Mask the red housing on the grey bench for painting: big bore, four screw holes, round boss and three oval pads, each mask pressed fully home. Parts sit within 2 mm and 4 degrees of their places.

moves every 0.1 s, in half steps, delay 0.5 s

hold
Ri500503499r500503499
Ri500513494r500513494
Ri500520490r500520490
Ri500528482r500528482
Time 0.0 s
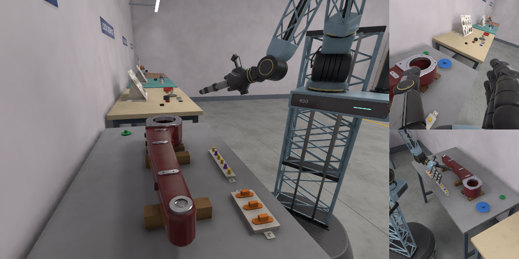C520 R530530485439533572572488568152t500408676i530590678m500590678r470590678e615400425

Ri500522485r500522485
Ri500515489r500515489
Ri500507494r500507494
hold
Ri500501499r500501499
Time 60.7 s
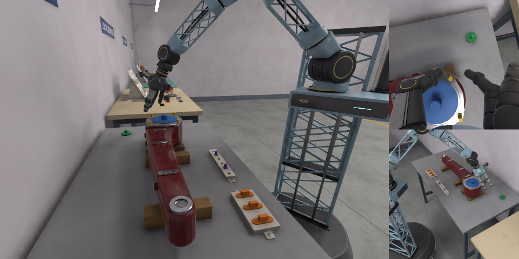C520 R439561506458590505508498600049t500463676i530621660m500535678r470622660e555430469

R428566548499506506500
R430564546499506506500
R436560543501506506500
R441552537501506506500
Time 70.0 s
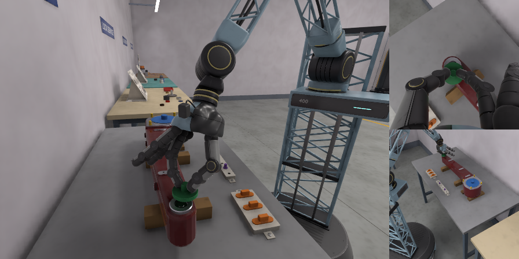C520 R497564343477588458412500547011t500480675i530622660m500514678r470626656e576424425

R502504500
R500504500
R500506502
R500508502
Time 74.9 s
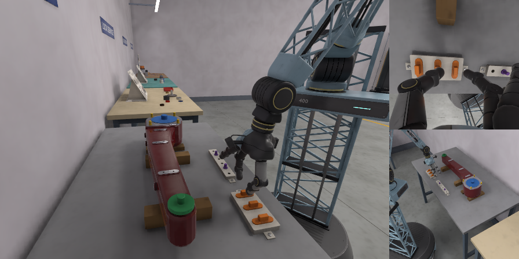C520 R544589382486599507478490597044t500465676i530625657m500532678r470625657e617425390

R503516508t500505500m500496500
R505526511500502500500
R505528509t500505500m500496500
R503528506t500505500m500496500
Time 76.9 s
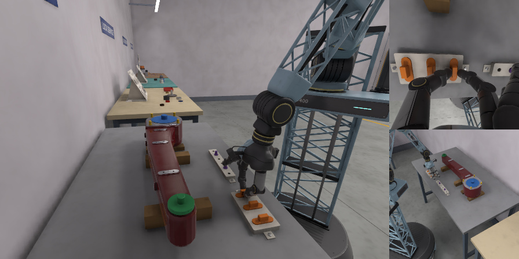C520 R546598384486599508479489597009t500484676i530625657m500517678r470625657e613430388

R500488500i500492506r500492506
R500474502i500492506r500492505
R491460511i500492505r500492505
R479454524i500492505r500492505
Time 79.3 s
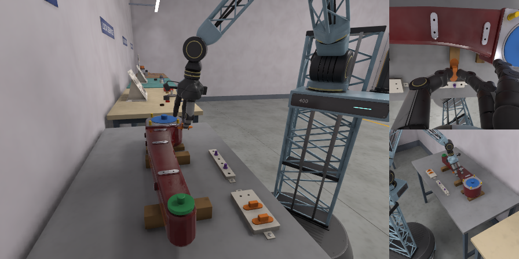C520 R490559445487599508479489597005t500486675i530596676m500514677r470594676e586415427

R490504513
hold
R500500500
hold
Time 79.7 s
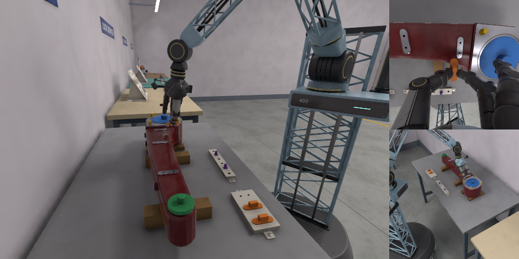C520 R478562458487599508479490597005t500486675i530596676m500514677r470594676e575420433

R498500500
R490500499
R480502496
R463508491
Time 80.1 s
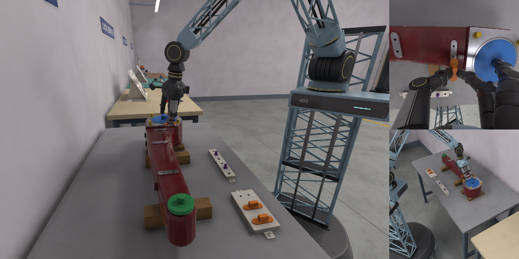C520 R477562460486599508479489597005t500486675i530596676m500514677r470594676e573421434

R451510490500498500500
R457508493
R470506494
R486504496
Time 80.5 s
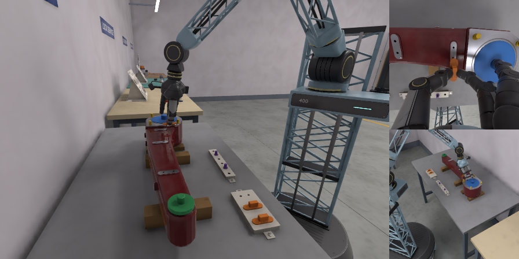C520 R475562460486599508479489597005t500486675i530596676m500514677r470594676e572422434

R496504498
R500506500
R502506500
R502506500
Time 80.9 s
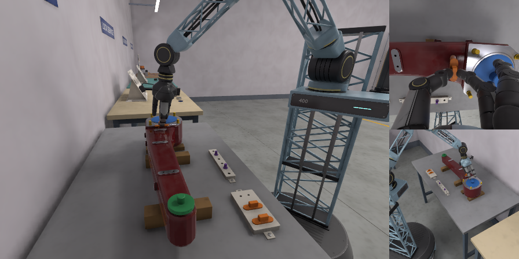C520 R466564458487599508478489597005t500486675i530596676m500514677r470594676e567428433

R500504500
R500506500
R500508500
R500510502
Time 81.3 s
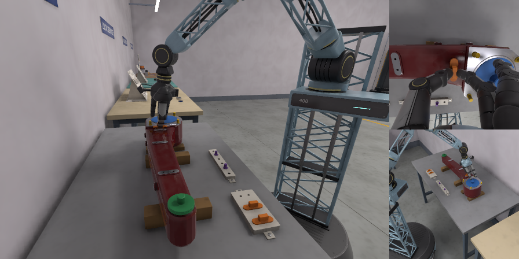C520 R466565458486599508478489597005t500486675i530596676m500514677r470594676e566429433

R500508502
R500508500
R500508500
hold
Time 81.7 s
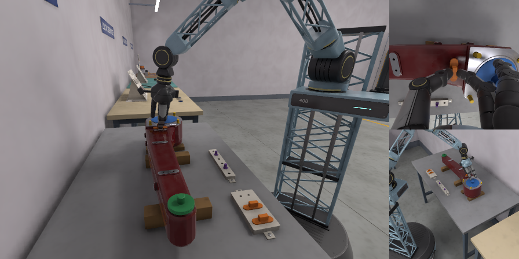C520 R466567458486599508478489597005t500486675i530596676m500514677r470594676e566430433

R500508502
hold
hold
R500506502t500511495m500483493
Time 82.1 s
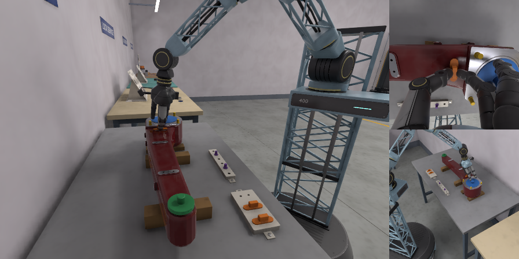C520 R466568458486599508478489597005t500486675i530596676m500514677r470594676e565430433

R500504502t500499500m500499500
Rm500501500
hold
Rt500500499
Rt500499500m500501500
R500498502t500495500i500502499m500504500r500502499
R500494500t500489500i500515492m500510500r500515492
R500484500t500483500i500520488m500513500r500520489
R504474497t500485501i500520487m500513501r500517490
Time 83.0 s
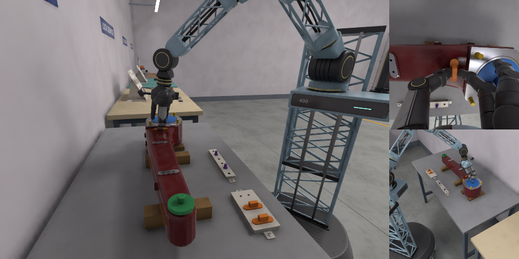C520 R466569458486599508478489597009t500484675i530596676m500516677r470594676e565430433

R516464484500500502500t500491501i500513490m500508501
R534464466i500510492r500519486
R556484438500500502500i500507494
R567508426500500502500r500509493
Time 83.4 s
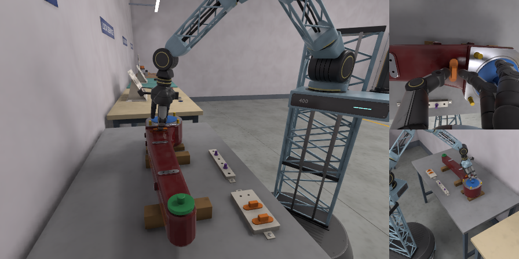C520 R466567458486599508478490597026t500475675i530608670m500524677r470601673e565430433

R572522422497500506500r500504497
R574526422497498508500
R576526421497498508500
R576528421497500508500
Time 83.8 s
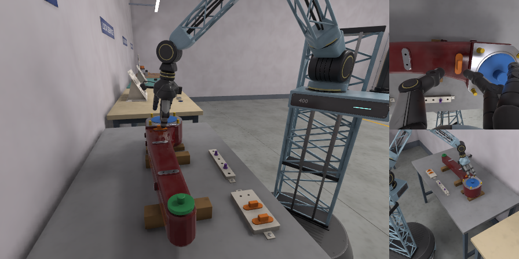C520 R472561451485599507479490597042t500466676i530622659m500532678r470620660e573423430

R574528422497500508500
R574528422499500506500
R574528420499500506500
R574530420497500506500
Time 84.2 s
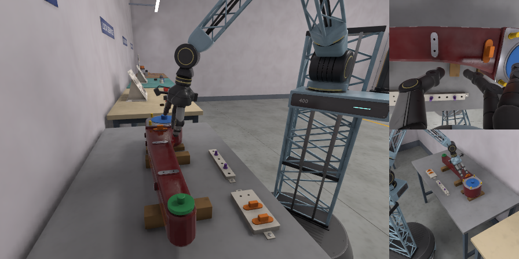C520 R488567434480598505478490597042t500466676i530624657m500532678r470625657e584418423

R574528422497500506500
R574528422497500506500
R574528420497498506500
R574528422497498506500
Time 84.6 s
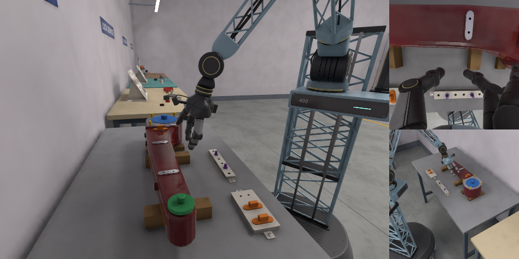C520 R503573417474597504479490597043t500466676i530624657m500532678r470625657e595417414

R574528424499500506500
R574528420499500506500
R574528420497500506500
R574528424497500506500
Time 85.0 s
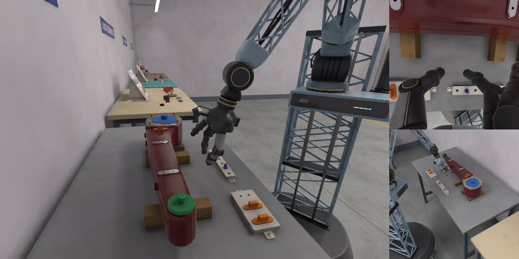C520 R519579400470595502479491597043t500466676i530624657m500532678r470625657e605418405

R569526430497498506500
R562524435497498506500
R542516455
R525510473500500502500
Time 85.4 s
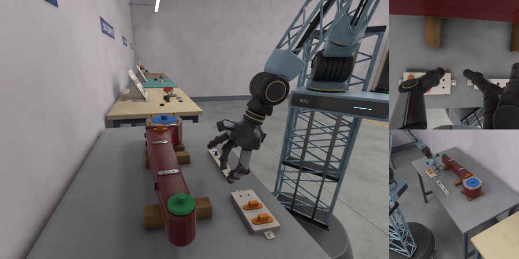C520 R534584384466594501480491598043t500466676i530624657m500532678r470625657e619422393

R512504487
hold
hold
R500500500
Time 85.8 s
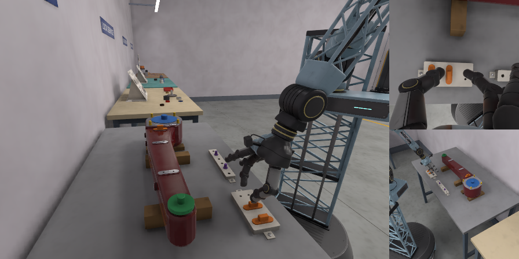C520 R546589371462593499479492598043t500466676i530624657m500532678r470625657e632427384

R502502500t500502500m500498500
R502508504t500505500m500495500
R503516508
R503524510t500505500m500495500
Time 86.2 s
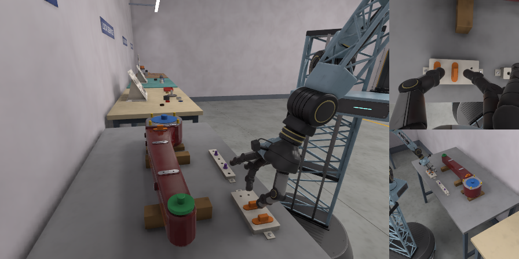C520 R548590369462592500480492598043t500466676i530624657m500532678r470625657e634428383

R503528510t500505500m500495500
R501528506t500505500m500495500
R500522504t500505500m500495500
R500514502t500505500m500495500
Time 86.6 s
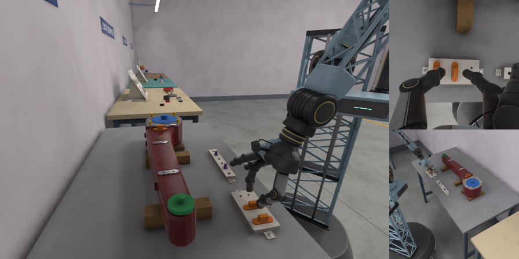C520 R548591370462593500479492598036t500469676i530624657m500528678r470625657e633428383

R500508500t500505500m500495500
Rt500505500m500495500
Rt500505500m500495500
Rt500505500m500495500
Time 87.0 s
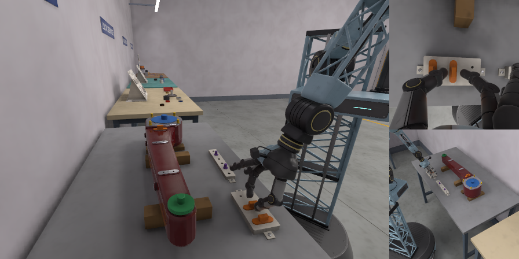C520 R549597371462592500479492598025t500475676i530624657m500523678r470625657e628431382

Rt500505500m500495500
Rt500505500m500495500
Rt500504498i500499501m500493497r500499501
Rt500513494i500494505m500480490r500494505
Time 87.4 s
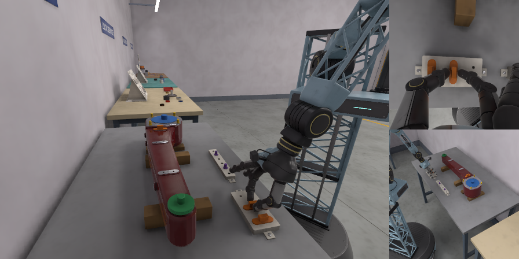C520 R549598371462592500479492598014t500480676i530624657m500517678r470625657e626431382

Rt500520489i500493506m500468482r500493506
Rt500522489i500492506m500467481r500493506
Rt500522489i500492506m500466481r500492506
Ri500492506r500492506
Ri500492505r500492506
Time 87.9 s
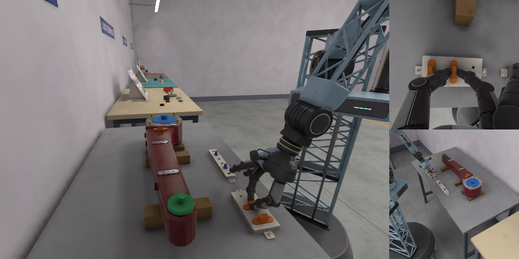C520 R549598371462592500479492598008t500483676i530624657m500514678r470624657e626431382

R500498500i500492505r500492505
R500488500i500492505r500492505
R498474502i500492505r500495503
R486458512i500492505r500494503
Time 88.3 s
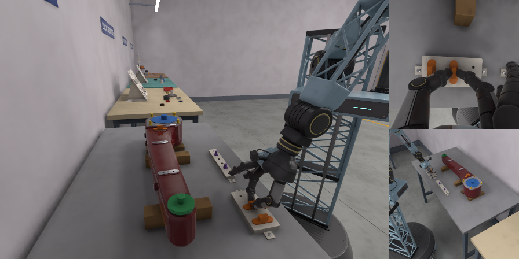C520 R549598371462592500479492598005t500485675i530615665m500513677r470615665e626431382

R471450525i500493504
R447452542
R429454558i500498501r500496502
R417456567i500499500r500496502
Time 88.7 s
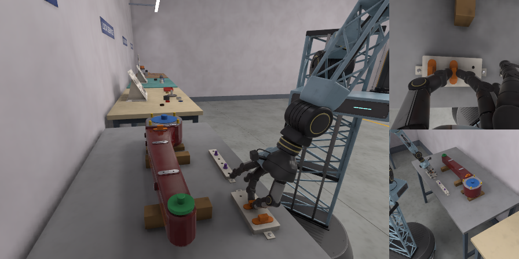C520 R549597371462593500479492598005t500485675i530605671m500513677r470605671e628430383

R417456569
R417456567
R417456567i500498501r500498501
R417454567
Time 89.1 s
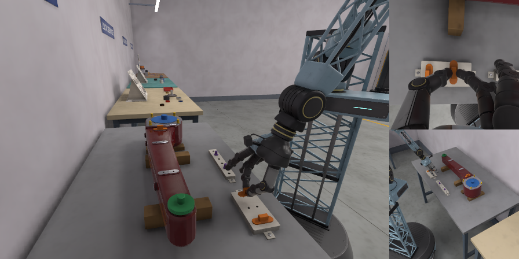C520 R541587378462592500479492598005t500485675i530598676m500513677r470600674e623422391

R419456567
R417456567e453482559
R417460567500500502500
R415464568
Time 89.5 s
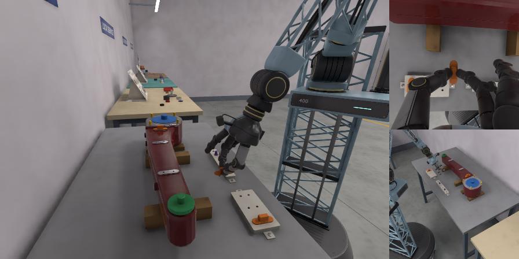C520 R523577392462593499479492598005t500485675i530597676m500513677r470597676e611416403

R417472569
R420480565
R426488560
R446494544
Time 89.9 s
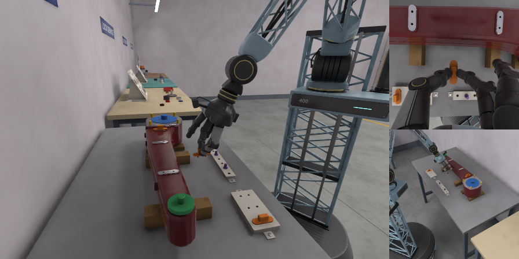C520 R506568406462593500479492598005t500485675i530595677m500513677r470596676e601412415

R469498526
R486498512
R496498503
hold
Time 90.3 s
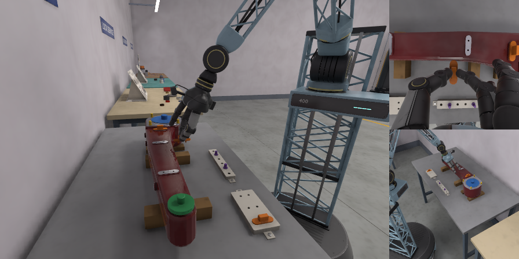C520 R489563420462592499479492598005t500485675i530595677m500513677r470596676e590413425

hold
R492502497
R478504495500502500500
R463508493
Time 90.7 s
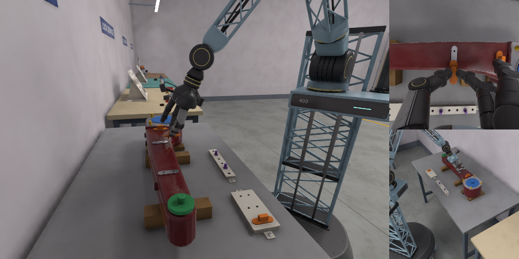C520 R483563425462592499479492598005t500485675i530595677m500513677r470596676e587413427

R451510490500502500500
R457508493
R470506494
R486504498
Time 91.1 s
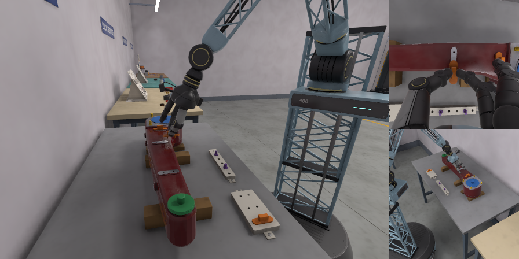C520 R480563425462592499480492598005t500485675i530595677m500513677r470596676e586415427

R496506500
R500506500
R502504500
R502504500
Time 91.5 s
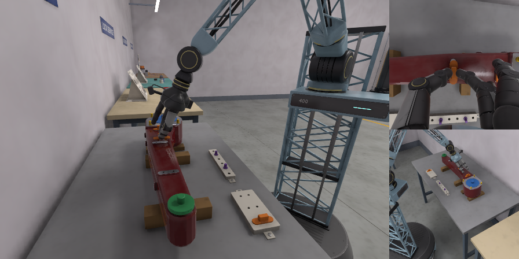C520 R472565423462593500481492598005t500485675i530595677m500513677r470596676e581420424

R500506500
R500508500
R500508500
R500508500
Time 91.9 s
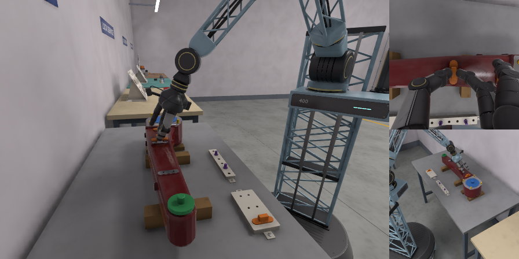C520 R471566423462592500481492598005t500485675i530595677m500513677r470596676e580421424

R500508500
R500510500
R500508500
R500510500
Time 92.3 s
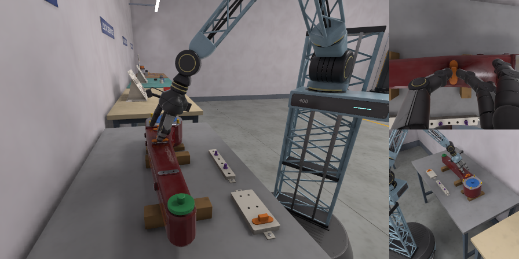C520 R471567423462592500481492598005t500485675i530595677m500513677r470596676e579422424

hold
hold
R500506500t500511496m500482492
R500504500t500499500m500499500
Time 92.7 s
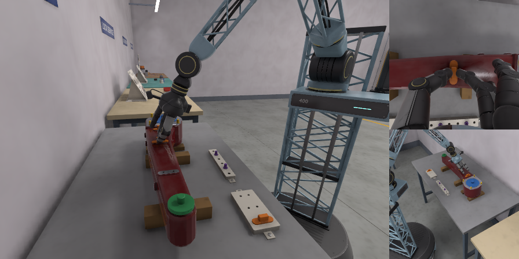C520 R471568423461592500481492598005t500485675i530595677m500513677r470596676e579422424

R500504500m500501500
hold
Rt500500499
R500500500t500499500m500500499
R500498500t500495500i500502499m500504500r500502499
R500494500t500490500i500516491m500510500r500515492
R500484500t500486500i500517491m500513500r500517490
R504476498t500486500i500516490m500513500r500516490
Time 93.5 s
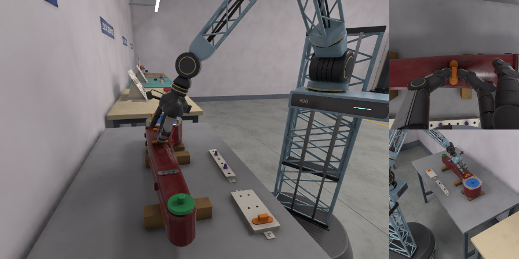C520 R471569423462592500481492598010t500483675i530595677m500516678r470596676e579422424

R518468486t500491501i500515489r500513490
R534466470i500512491r500513490
R556484450i500510492r500510492
R572510438t500499500i500505495
R579526433
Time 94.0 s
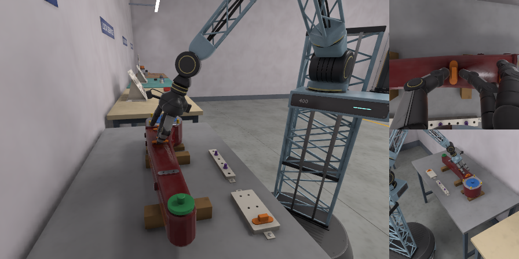C520 R471567423462592500481492598030t500473675i530609669m500526678r470609669e580421424

R579530431i500502498r500501499
R579530433
R578532435
R579532433500498500500
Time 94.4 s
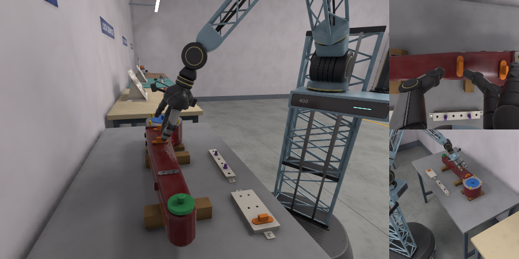C520 R480562415461592499481493598042t500466676i530622659m500532678r470623658e590417418

R581532433
R579530433
R579530433
R578530435
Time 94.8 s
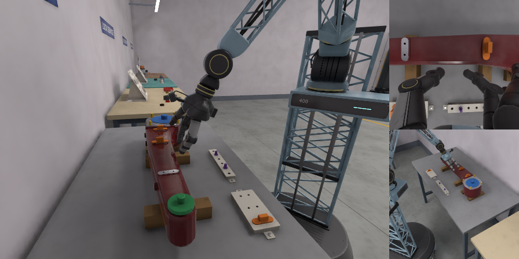C520 R497568401461592500481492598043t500466676i530625656m500532678r470624657e600418408

R578532435
R579530433500498500500
R579532433
R579530433
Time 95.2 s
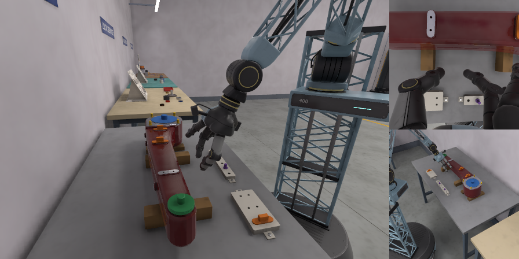C520 R513575387461592499480492598043t500466676i530625656m500532678r470624657e612421398

R578530435
R574528438
R563526447500498500500
R545518461
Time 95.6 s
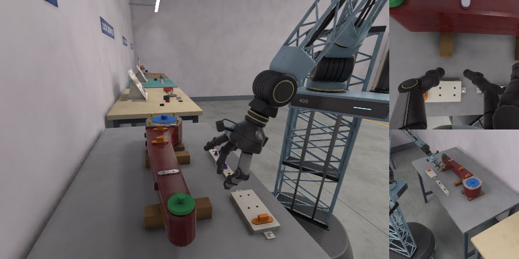C520 R530581373461592499480492598043t500466676i530625656m500532678r470624657e626426387

R527512477
R511504491
hold
hold
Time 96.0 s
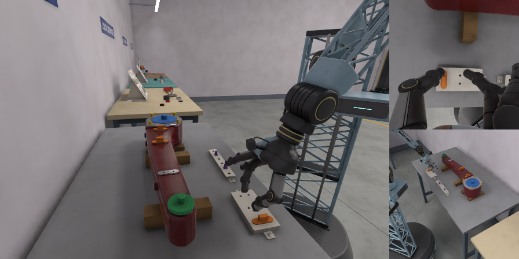C520 R546587360461592499479492598043t500466676i530625656m500532678r470624657e641432378

R500500500
R502500500
R502500504
R503498510
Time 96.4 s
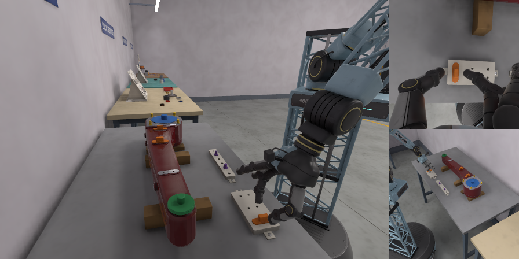C520 R551590355461592499479492597043t500466676i530625656m500532678r470624657e645434377

R502498514500502500500
R503500512
R501500506
R500500504
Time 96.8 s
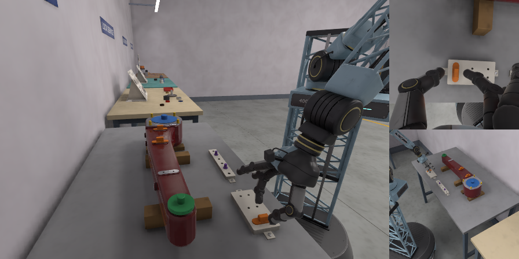C520 R551590355461592499479492597043t500466676i530625656m500532678r470624657e645434377

hold
hold
R500508500t500502500m500499500
R500516500t500505500m500496500
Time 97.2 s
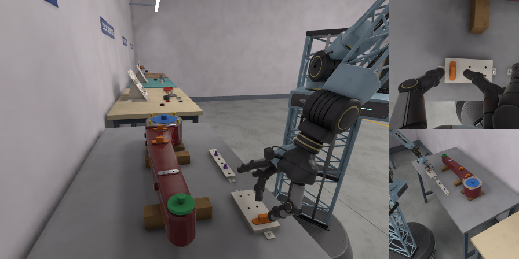C520 R552590358461592499480492598043t500466676i530625656m500532678r470624657e645433378

R500526500
R500530502t500505500m500496500
R500528502t500505500m500496500
R500522500t500505500m500496500
